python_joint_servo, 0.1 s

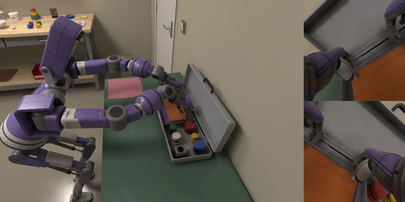R joints 122 14 -81 49 -127 57 -137, 791 -82 852, 16 0 -99, 99 0 16, 18, tips 15 30 124, 24 63 125, 6 64 125, -10 40 66. L joints 126 14 -90 49 59 -53 45, 791 87 849, 16 0 -99, -99 0 -16, 18, tips 15 -30 124, 23 -64 125, 6 -63 125, -10 -40 66. Torso joints 263. Base. Camera 456 -856 1613, 13 76 -64, 99 -17 0
right.servo_j([2.138, 0.239, -1.418, 0.855, -2.221, 0.987, -2.392])
right.gripper.move(0.018)
right.move_thumb(0.015, 0.030, 0.124)
right.move_index(0.024, 0.063, 0.125)
right.move_middle(0.006, 0.064, 0.125)
right.move_ring(-0.010, 0.040, 0.066)
left.servo_j([2.195, 0.251, -1.568, 0.855, 1.029, -0.932, 0.783])
left.gripper.move(0.018)
left.move_thumb(0.015, -0.030, 0.124)
left.move_index(0.023, -0.064, 0.125)
left.move_middle(0.006, -0.063, 0.125)
left.move_ring(-0.010, -0.040, 0.066)
torso.move(0.263)
base.move(0.000, 0.000, 0.000)

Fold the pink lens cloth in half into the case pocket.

right.servo_j([2.165, 0.240, -1.409, 0.861, -2.197, 1.027, -2.409])
right.move_index(0.023, 0.064, 0.125)
right.move_middle(0.007, 0.064, 0.125)
left.servo_j([2.236, 0.256, -1.595, 0.865, 1.088, -0.953, 0.774])
left.move_thumb(0.015, -0.029, 0.124)
left.move_index(0.024, -0.063, 0.125)
torso.move(0.262)
